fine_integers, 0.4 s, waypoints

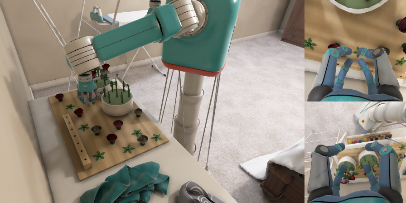R 272 -118 372, 0 -1 -100, 0 100 -1, 60, tips 0 -37 123, 36 0 123, 0 36 123, -36 0 123. L 436 291 127, 0 0 -100, -91 -41 0, 22, tips 0 18 123, 18 0 123, 0 -18 123, -18 0 123. Base. Camera -129 948 723, 28 -77 -58, -93 -37 4
27164,-11777,37247,6,31385,-98,5975,0,-3695,12342,3621,0,12295,0,3620,12296,-3620,0,12296,43574,29062,12667,-26330,17117,-46,2233,0,1811,12315,1826,0,12283,0,-1762,12297,-1793,0,12282,0,0,0

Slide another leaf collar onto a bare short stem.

27158,-11785,37244,5,31386,-99,5975,0,-3700,12257,3656,0,12301,0,3655,12302,-3655,0,12302,43957,35132,5628,-23771,20534,90,2273,0,1823,12316,1859,0,12296,0,-1789,12284,-1786,0,12272,13,0,-5
